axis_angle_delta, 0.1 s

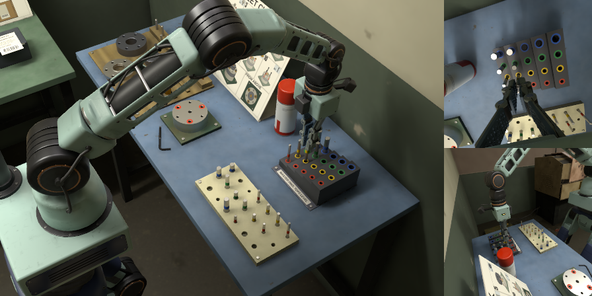R 616 -23 97, 0 1 -100, 0 -100 -1, 6. Base. Camera -52 -704 1080, 35 58 -74, 85 -52 -1

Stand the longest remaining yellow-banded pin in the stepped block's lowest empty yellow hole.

position: 0.0 0.0 -0.2; rotation: -0.26 -0.96 0.03 0.3; gripper: 0.0
base: 0.0 0.0 0.0
